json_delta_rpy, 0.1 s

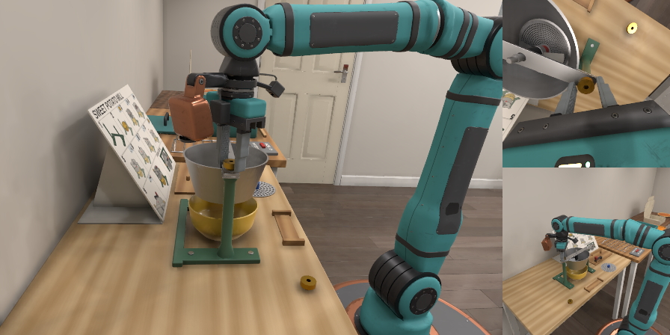R 539 106 212, 0 0 -100, -63 78 0, 38. Camera 575 724 425, -11 -93 -34, -99 9 8

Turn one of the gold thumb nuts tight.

{"arm": {"rotation": {"roll": 0.0, "pitch": 0.0, "yaw": 11.7}}}
